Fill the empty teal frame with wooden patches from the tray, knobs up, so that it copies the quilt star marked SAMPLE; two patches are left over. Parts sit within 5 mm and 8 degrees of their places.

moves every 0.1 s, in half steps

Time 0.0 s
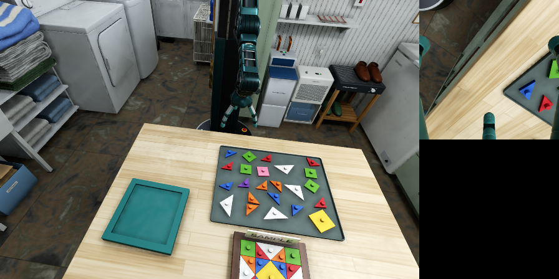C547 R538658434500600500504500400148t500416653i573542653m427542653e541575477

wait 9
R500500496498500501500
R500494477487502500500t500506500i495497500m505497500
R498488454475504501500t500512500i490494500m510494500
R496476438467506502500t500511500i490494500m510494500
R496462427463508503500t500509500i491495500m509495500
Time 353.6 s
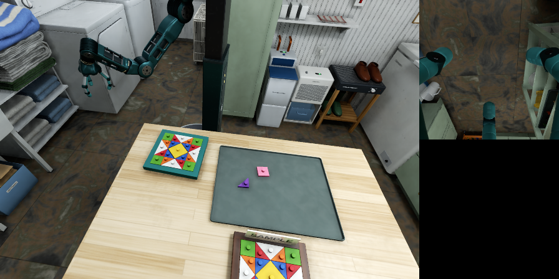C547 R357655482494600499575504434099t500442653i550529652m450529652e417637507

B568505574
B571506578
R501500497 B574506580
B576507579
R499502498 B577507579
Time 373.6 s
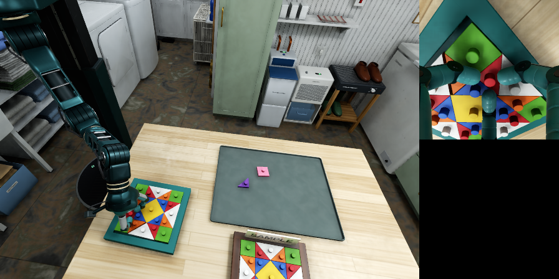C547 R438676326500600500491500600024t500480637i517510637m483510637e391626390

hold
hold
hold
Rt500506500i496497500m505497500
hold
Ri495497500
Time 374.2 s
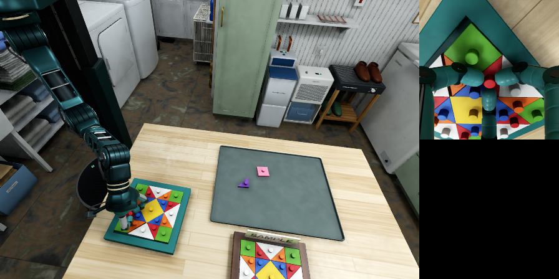C547 R438676326500600500491500600015t500485637i514508637m486508637e391626391

Rt500504500i495497500m505497500
Rt500504500i495497500m505497500
Rt500502500i500500499
Rt500504496i493496494m507496494
Rt500508492i487493488m512493488
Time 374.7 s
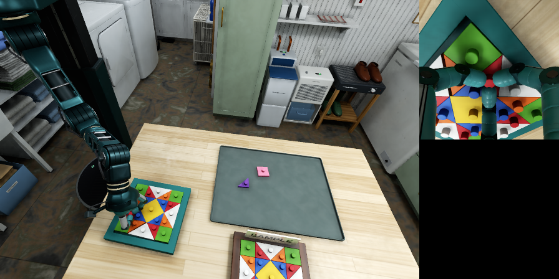C547 R438676326500600500491500600009t500487636i512507636m490506637e391626391

Rt500509492i485492488m513492487
Ri486492490m512493490
Rt500508494
hold
Rm513493490
R499500498
hold
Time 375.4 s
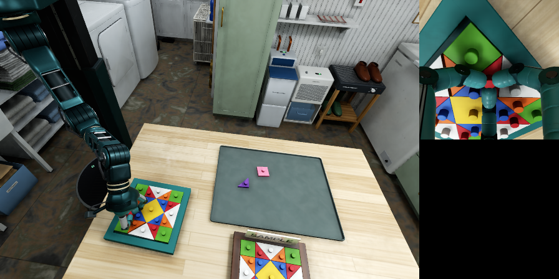C547 R438676326500600500491500600009t500488636i512507636m490506636e391626391

R499500496
R498500494
hold
R499500496
hold
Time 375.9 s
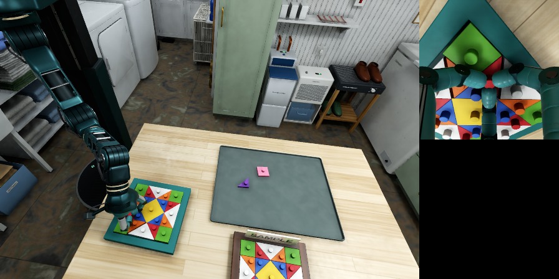C547 R438677325500600500491500600009t500488636i512507636m490506636e391625390

R499500498
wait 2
R500498500t500504497i493496495m507496495
Rt500500501i499500500m501500500
R500496500t500499500i501500500m499500500
Rt500498500i502501500m498501500
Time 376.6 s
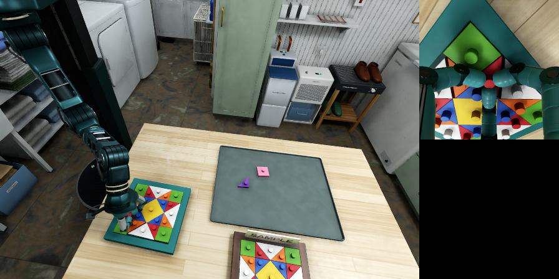C547 R438676325500600500491500600011t500486636i513507637m489507637e391625390

Rt500498499m498501499
Rt500497499i502501499m498501499
Rt500494500i505503500m495503500
Ri504502500
Rt500497501
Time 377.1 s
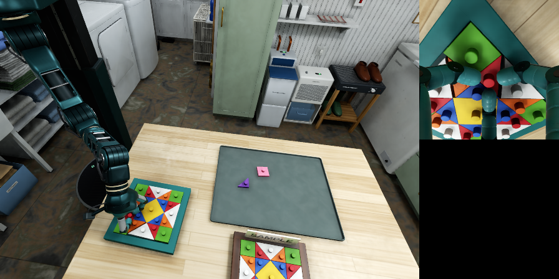C547 R438676325500600500491500600023t500480636i517510636m484509636e391625390

hold
R500494500
R500474500500502500500
R497456499500506500500
R487462499500518500500
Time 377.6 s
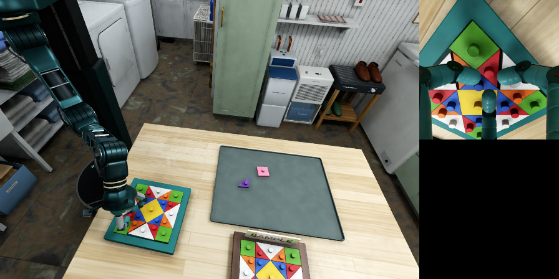C547 R438670325500600500494500600024t500480636i517510636m483510637e391624389

R478482500500532500500
R472496500501540502500
R475498501501540502500
R475500501500540500500
R475500503500540500500
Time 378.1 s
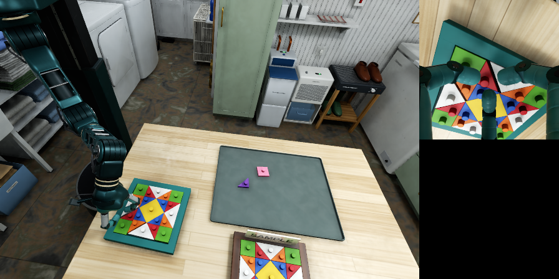C547 R431669325501600500528500596024t500480636i517510636m483510637e391624389

R474500505500540500500
R475498507501540502500
R476500509501540502500
R478500510501540502500
R479500512500540500500
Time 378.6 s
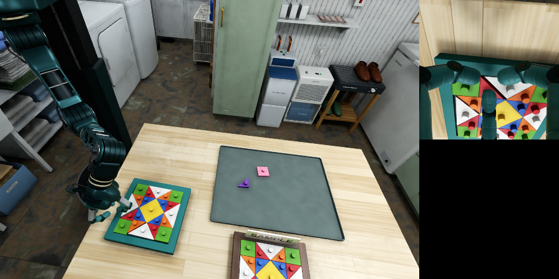C547 R425669327500600500560500580024t500480636i517510636m483510637e391623389

R480500514500540500500
R480500516500540500500
R480500516501540502500
R483500517501538502500
R486500514500538500500
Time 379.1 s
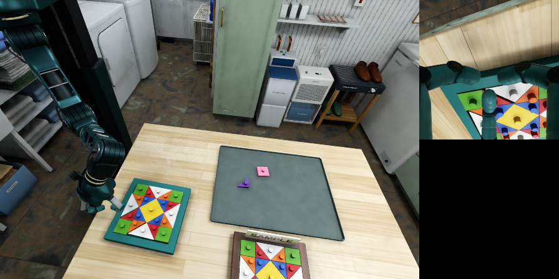C547 R420669331500600499584500554024t500480636i517510636m483510637e391623388

R496500501493536494500
R507500489488534490500
R522502485487532482500
R535504485488528475500
R540504487491528471500
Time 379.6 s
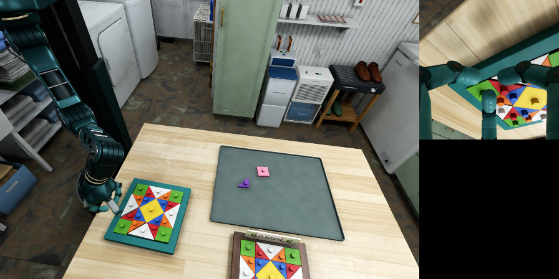C547 R424669328511599489595493531024t500480636i517510636m483510637e391623388

R539504490492528473500
R537502490493528475500
R536502493495530474500
R533500492496532474500
R529500493497532475500
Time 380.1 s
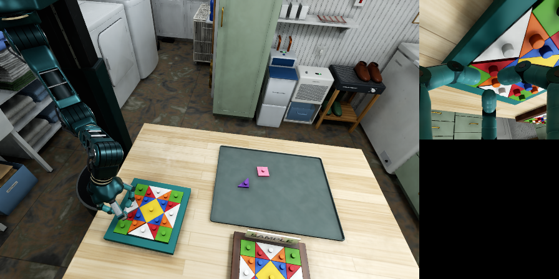C547 R435670325530592477595470503024t500480636i517510636m483510637e391623387

R526498495498532477500
R524498495500532478500
R522498496502534478500
R522496496502534478500
R518498497503534480500
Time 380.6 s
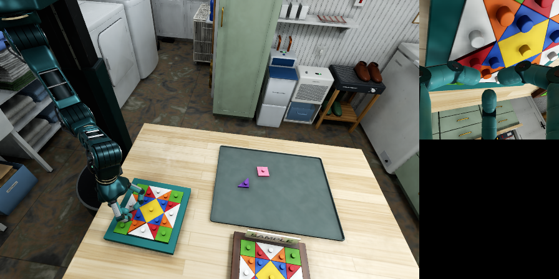C547 R441669324539586467585452476024t500480636i517510636m483510637e390623387

R516496498504534482500
R515498499506536483500
R513498500507536485500
R511498500507536485500
R509498501509534484500
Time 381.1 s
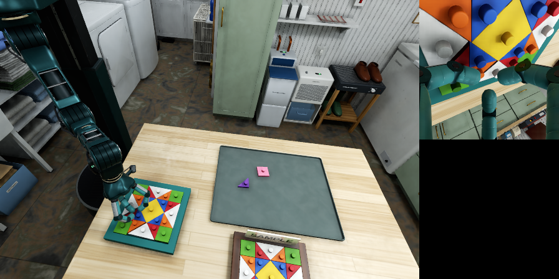C547 R445669324539582458565443449024t500480636i517510636m483510637e390622387

R508500503510536486500
R506500504512536487500
R505500509513536489500
R504500509513536489500
R504502511514534491500
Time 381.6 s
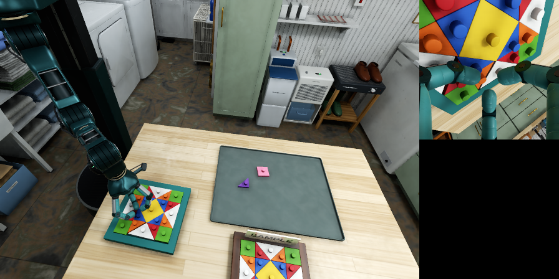C547 R446669325534583455538444426024t500480636i517510636m483510637e390622387

R502502512515534490500
R500502513516536492500
R497502516519536493500
R498502518519534495500
R499502520519534495500
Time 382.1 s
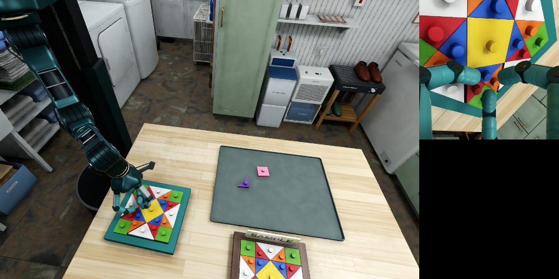C547 R446669329525587459509455411024t500480636i517510636m483510637e390622386

R498504522520534497500
R497502525520534497500
R497502527523532498500
R498502529523532500500
R496500529524532502500
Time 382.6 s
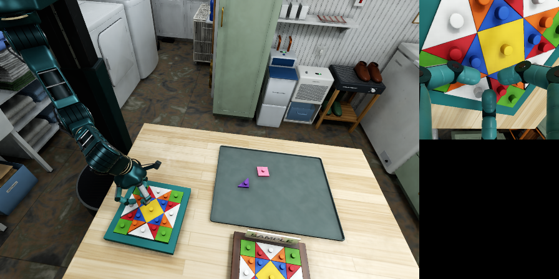C547 R445670336516594470481473406024t500480636i517510636m483510637e390622386

R496498534524532502500
R496496536527530503500
R495496538527528505500
R493496539528528507500
R491494540526528507500
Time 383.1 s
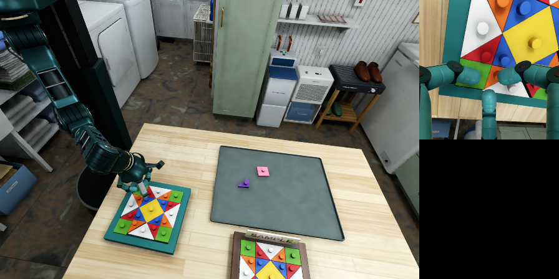C547 R444670345507599488459492409024t500480636i517510636m483510637e390622386

R492496529522530509500
R494496517518532508500
R501498502511536507500
R507500491505538502500
R511500483501540502500
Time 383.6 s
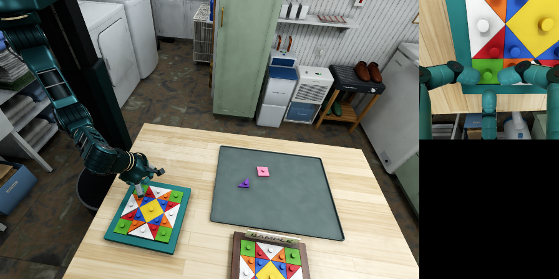C547 R443669349500600501431500427024t500480636i517510636m483510637e389622385

R514500480500540500500
R515498477499540498500
R512500476499540498500
R510500477498540501500
R509500478498540501500
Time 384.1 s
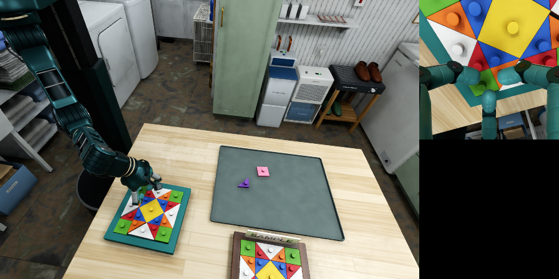C547 R447669343500600500410500456024t500480636i517510636m483510637e389621385

R508500476500540500500
R505500474499540498500
R505500473499538498500
R503500475498536501500
R503500484498524501500
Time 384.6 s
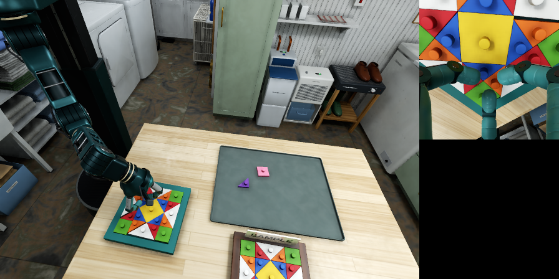C547 R448669337500600500401500489024t500480636i517510636m483510637e389621385

hold
R500500500
hold
R499500498500502500500
R498500490500516500500
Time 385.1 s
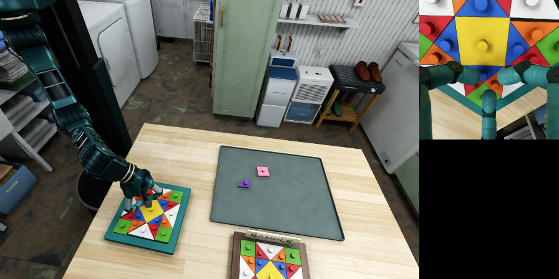C547 R448669336500600500400500492024t500480636i517510636m483510637e389621385

R497498482500530500500
R497498475500538500500
R496500474500540500500
R494500472500540500500
R492500473500540500500
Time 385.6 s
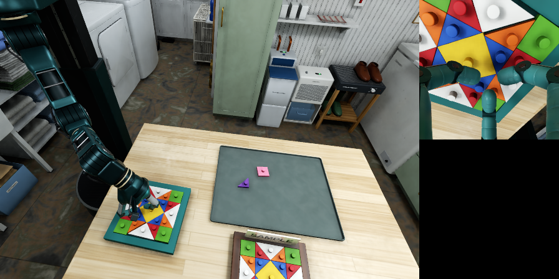C547 R447669330500600501403500526024t500480636i517510636m483510637e388621384

R491500476500540500500
R490500478498538501500
R491500482498530501500
R493500488498522501500
R495500493500512500500
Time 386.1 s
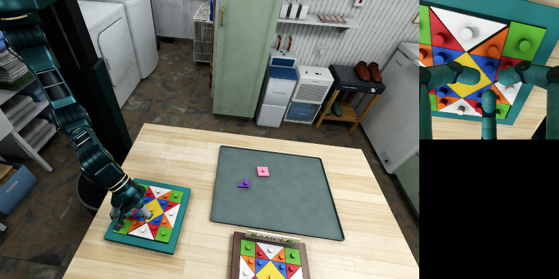C547 R445669325500600500414500551024t500480636i517510636m483510637e388621384

hold
hold
R500498500
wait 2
R502504499500490500500
R502508499500478500500
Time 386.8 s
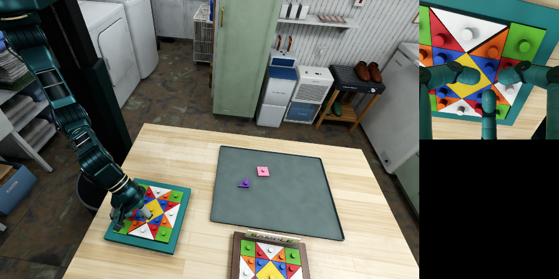C547 R445669325500600500413500549024t500480636i517510636m483510637e388621384

R500514500500474500500
R500518500500476500500
R500524500
R500526500
R498524501
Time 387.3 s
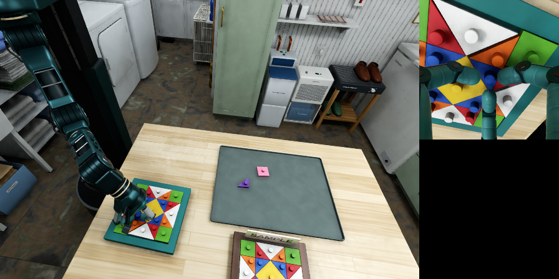C547 R445675325500600500406500535024t500480636i517510636m483510637e388619383

R498516501
R500508500
R500504500
hold
Rt500503500i498499500m503498500
Rt500505500i496498500m505497500
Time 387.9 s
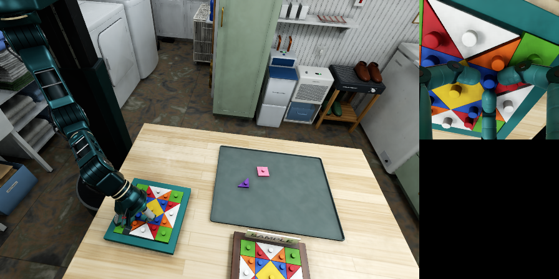C547 R445676325500600500406500535023t500480636i517510636m483510637e387620383

Rt500505500
Rt500504500i496498500m505497500
Rt500504500i496498500m505497500
R500498500500498500500t500504500i496498500m505497500
Rt500500499i499500500m501499499
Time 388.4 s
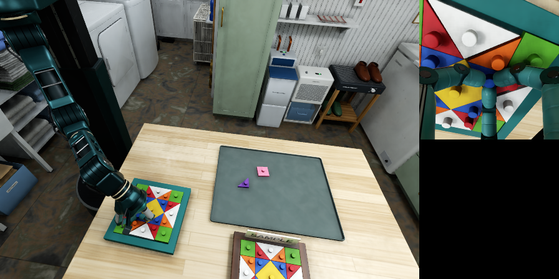C547 R445676325500600500406500535010t500487637i512507637m489506638e387620383

Rt500504496i493496494m508495493
Rt500510491i486492487m515492486
Rt500514490i482490484m518489483
R500500500t500513491
Rt500509494i487492490m514492489
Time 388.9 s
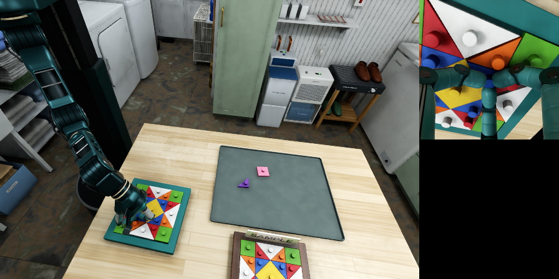C547 R445676325500600500406500534009t500487635i512507635m490506636e387620383

Ri488493491m513493490
hold
Rt500508494
hold
R499500498
hold
R499500496
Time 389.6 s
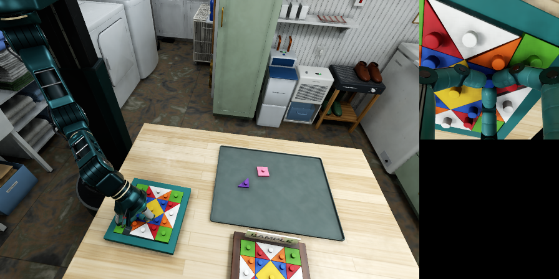C547 R445676325500600500406500534009t500487635i512507636m490506636e387619382

R499500496
R499498496
R499498496
hold
hold
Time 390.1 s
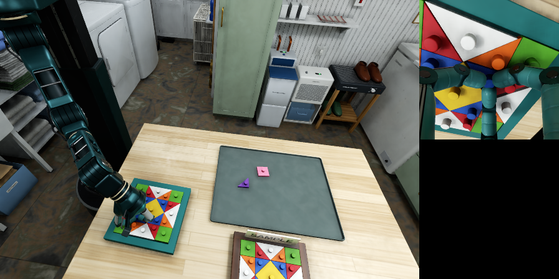C547 R444676324500600500406500534009t500487635i512507636m490506636e387618382

hold
Rt500504497i493496495m507496495
R500498500t500499500i499500500m501500500
Ri501500500m499500500
Rt500498500i502501500m498501500
R500498500t500498500i502501500
Rt500497500i502501500m498501500
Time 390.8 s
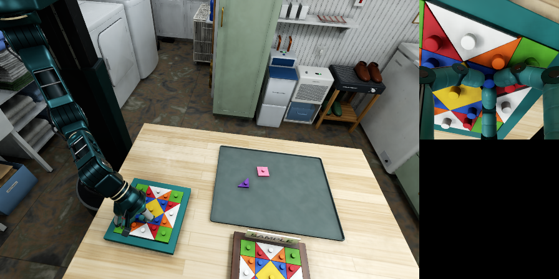C547 R444676324500600500406500534013t500485636i513508636m488507637e387618382

Rt500495500i504503500m494503500
hold
Rt500498501
Rt500499501
R500496500
